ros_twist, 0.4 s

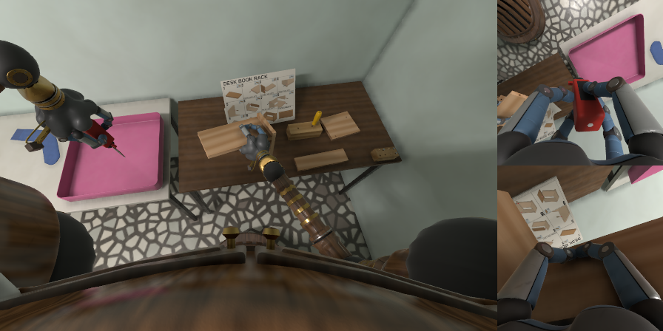R 657 36 271, 86 44 -26, 8 38 92, 15, tips 0 -20 175, 14 -13 174, 2 15 174, -13 8 173. L 445 487 527, 9 10 -99, -49 87 5, 29, tips 0 21 177, 12 -16 171, -26 -27 176, -35 13 180. Base. Camera 97 5 1080, 42 1 -91, 2 -100 0

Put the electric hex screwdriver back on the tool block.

right_twist: {linear: {x: 0.016, y: -0.034, z: -0.013}, angular: {x: 0.93, y: 0.26, z: -0.22}}
right_gripper: {position: 0.000}
right_thumb: {thumb_x: 0.003, thumb_y: 0.003, thumb_z: -0.002}
right_index: {index_x: 0.000, index_y: 0.000, index_z: 0.000}
right_middle: {middle_x: -0.003, middle_y: 0.002, middle_z: 0.002}
right_ring: {ring_x: 0.000, ring_y: 0.000, ring_z: 0.000}
left_twist: {linear: {x: -0.001, y: 0.000, z: 0.000}, angular: {x: 0.00, y: 0.00, z: 0.00}}
left_gripper: {position: 0.014}
left_thumb: {thumb_x: 0.000, thumb_y: 0.000, thumb_z: 0.000}
left_index: {index_x: 0.000, index_y: 0.003, index_z: 0.003}
left_middle: {middle_x: 0.000, middle_y: 0.000, middle_z: 0.000}
left_ring: {ring_x: 0.000, ring_y: 0.000, ring_z: 0.000}
cmd_vel: {linear: {x: 0.000, y: 0.000}, angular: {z: 0.000}}
